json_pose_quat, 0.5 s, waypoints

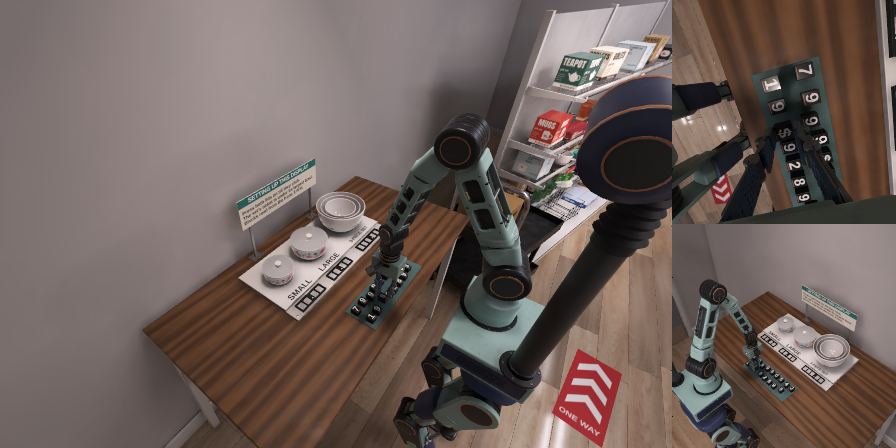R 336 15 68, 0 1 -100, 100 0 0, 29. Base. Camera 50 694 944, 46 -63 -62, -81 -59 1
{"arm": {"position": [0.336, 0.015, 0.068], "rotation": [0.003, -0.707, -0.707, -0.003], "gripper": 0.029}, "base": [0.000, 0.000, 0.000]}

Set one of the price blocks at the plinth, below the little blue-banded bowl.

{"arm": {"position": [0.493, 0.142, 0.077], "rotation": [0.002, -0.707, -0.707, -0.001], "gripper": 0.024}}
